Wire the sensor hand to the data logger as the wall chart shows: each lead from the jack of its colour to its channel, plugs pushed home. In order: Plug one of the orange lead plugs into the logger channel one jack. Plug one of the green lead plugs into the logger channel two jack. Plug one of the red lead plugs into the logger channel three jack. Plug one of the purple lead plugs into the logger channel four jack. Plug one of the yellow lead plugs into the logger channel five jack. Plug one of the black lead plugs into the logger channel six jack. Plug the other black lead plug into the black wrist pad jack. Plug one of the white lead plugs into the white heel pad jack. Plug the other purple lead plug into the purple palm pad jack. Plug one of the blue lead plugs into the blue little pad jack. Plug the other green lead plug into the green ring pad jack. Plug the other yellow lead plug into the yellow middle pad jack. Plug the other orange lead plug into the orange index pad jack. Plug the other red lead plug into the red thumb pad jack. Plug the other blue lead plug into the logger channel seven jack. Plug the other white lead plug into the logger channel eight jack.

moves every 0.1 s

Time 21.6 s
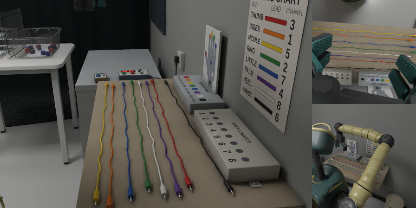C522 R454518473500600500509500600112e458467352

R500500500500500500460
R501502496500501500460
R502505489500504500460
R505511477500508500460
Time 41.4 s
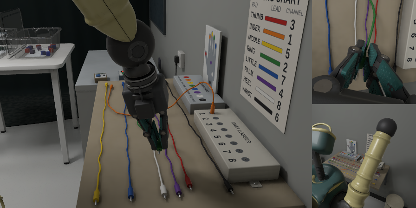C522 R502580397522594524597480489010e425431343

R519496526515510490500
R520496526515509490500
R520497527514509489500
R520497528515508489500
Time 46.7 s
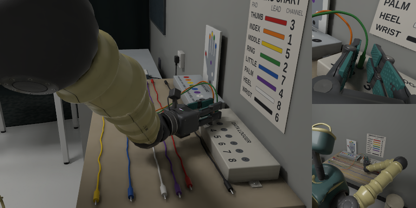C522 R539586447580501560560499420023e472510320

R480481479492496504500
R482482478488494505500e480450482
R486486479485492506500e477446486
R490494480484491507500e477451489
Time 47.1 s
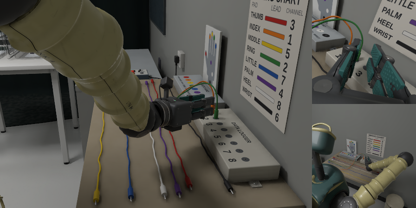C522 R532579438574516565567491426023e464491312

R493499479484491507500e478457492
R493501479484491508500
R494501480484492508500
R494501480484492507500
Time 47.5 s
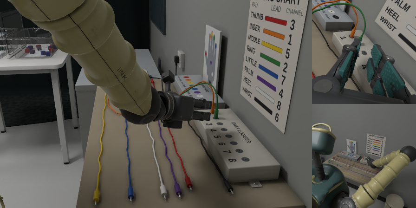C522 R529579429563538568577483439023e455475309

R494501480484491507500
R494502479484491507500
R494502479484492507500
R493501480484492507500
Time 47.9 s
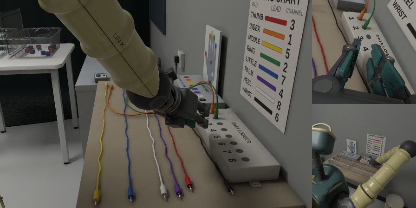C522 R527580421551557565585478452023e448463310

R493501480484492507500
R494501479484491507500
R494501479484491507500
R493502480484492507500
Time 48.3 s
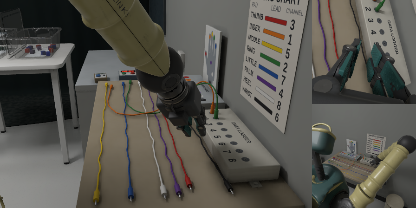C522 R523580410535577553593478471023e442454314

R494502480484492507500e494487514
R494501480484492507500
R494501479484492507500
R493501479484491507500
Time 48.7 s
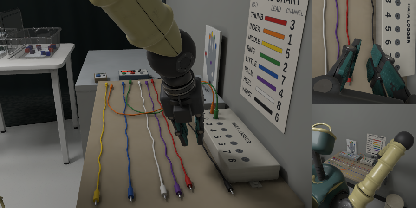C522 R520581401521590537598482487023e440449320

R494501480484491507500
R495503480484492507500
R494506482484492507500
R496511487484492507500e508501527
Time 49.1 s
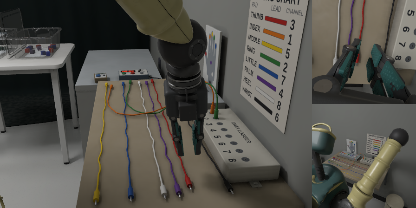C522 R518582392509598517600491502023e439446328

R497516492485492506500
R499517496489494505500
R499514499493496503500
R500507500496498501500
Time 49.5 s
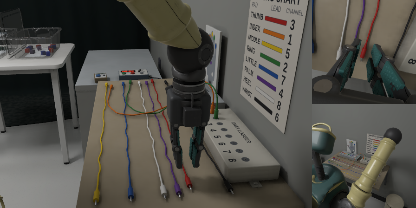C522 R517588390501600501599499512023e444448338

hold
R500500501
hold
R500502500500500500497
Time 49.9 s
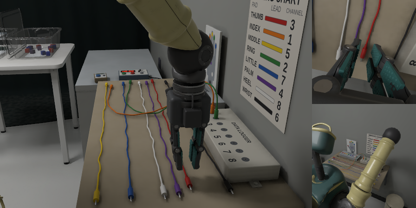C522 R517589390500600500599500513023e444448340

R502510501
R504518501500499500500
R503522501
R502519500e510512501
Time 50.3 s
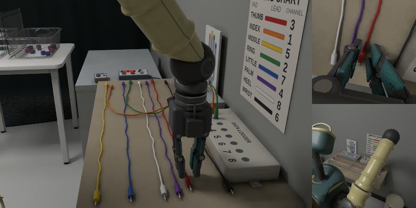C522 R518596390500600500599500514020e447452342

R501514500500500500500e508510499
R501510500e505507501
R500505500e502503502
hold
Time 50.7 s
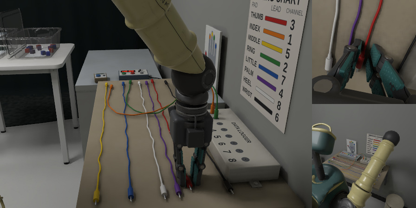C522 R519600390500600500599500514020e450455342

R500501500
R500501500500500500480
hold
hold
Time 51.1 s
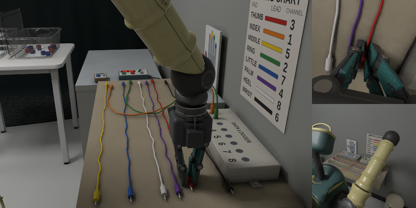C522 R518600390500600500599500514011e450455342

hold
hold
hold
R500495500
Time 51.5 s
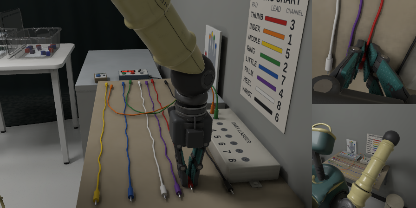C522 R518600390500600500599500514010e450455342

R500488501501500500500
R500476501504502498500
R500466501507504497500
R501463503511506496500e482485466
